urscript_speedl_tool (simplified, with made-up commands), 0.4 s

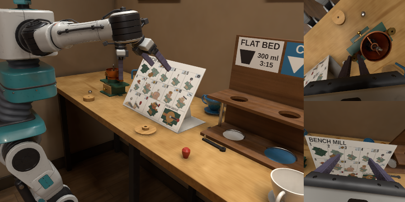R 42 238 1134, 57 71 42, 60 0 -80, 114. L -173 374 1415, 0 100 0, -18 0 98, 24. Base. Camera 492, 1 34 94, 100 -3 0

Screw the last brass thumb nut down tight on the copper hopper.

right: speedl(in_tool([0.000, 0.000, 0.000, 0.00, 0.00, 0.00]), a=5)
right: rq_move(27)
left: speedl(in_tool([0.000, 0.000, 0.000, 0.00, 0.00, 0.14]), a=5)
left: rq_move(254)
set_base([0.000, 0.000, 0.000])
